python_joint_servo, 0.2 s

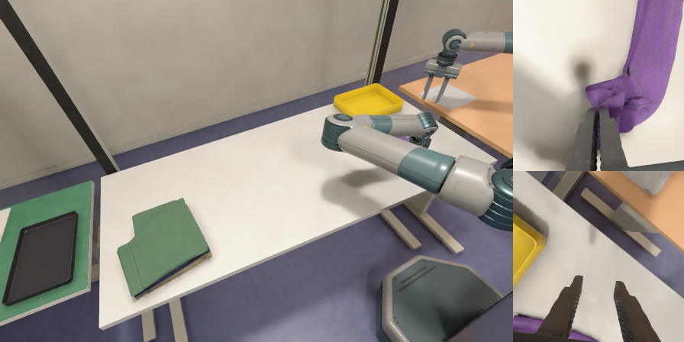R joints 94 48 -92 94 -87 91 -69, 642 -322 129, 0 0 -100, -91 -41 0, 44. L joints 88 20 -105 125 -120 63 -37, 482 -55 19, 21 -34 -92, 48 -78 40, 5. Torso joints 641. Base. Camera -36 863 886, 65 -26 -71, -46 -88 -9
right.servo_j([1.648, 0.844, -1.599, 1.636, -1.520, 1.597, -1.202])
right.gripper.move(0.044)
left.servo_j([1.529, 0.356, -1.829, 2.176, -2.098, 1.106, -0.637])
left.gripper.move(0.005)
torso.move(0.641)
base.move(0.000, 0.000, 0.000)

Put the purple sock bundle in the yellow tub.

right.servo_j([1.652, 0.844, -1.597, 1.636, -1.517, 1.601, -1.202])
left.servo_j([1.595, 0.296, -1.827, 2.115, -1.939, 1.145, -0.656])
left.gripper.move(0.004)
torso.move(0.638)
